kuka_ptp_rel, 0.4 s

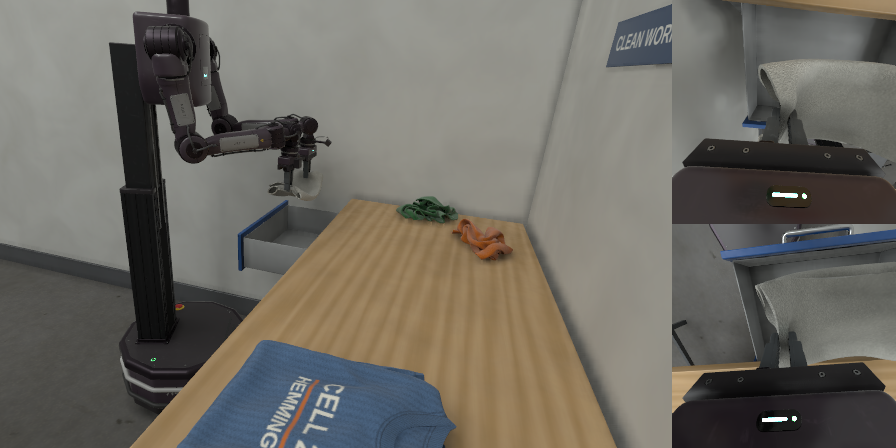R joints 5 -6 -24 93 -19 -101 -116, 427 -22 937, -1 -2 -100, 37 93 -2, 13. L joints 12 3 -18 87 34 -100 -37, 502 172 937, 1 1 -100, -36 -93 -1, 11. Torso joints 900. Base. Camera 449 -1540 1372, 11 93 -36, 99 -9 7

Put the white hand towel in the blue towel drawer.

R: PTP_REL {A1 -0.01, A2 -0.11, A3 -0.01, A4 0.43, A5 0.19, A6 -0.49, A7 -0.20}
R: GRIP(8.3)
L: PTP_REL {A1 0.02, A2 0.28, A3 -0.09, A4 0.60, A5 -0.25, A6 -0.61, A7 0.34}
L: GRIP(7.9)
SET_torso({t1 -35.3})
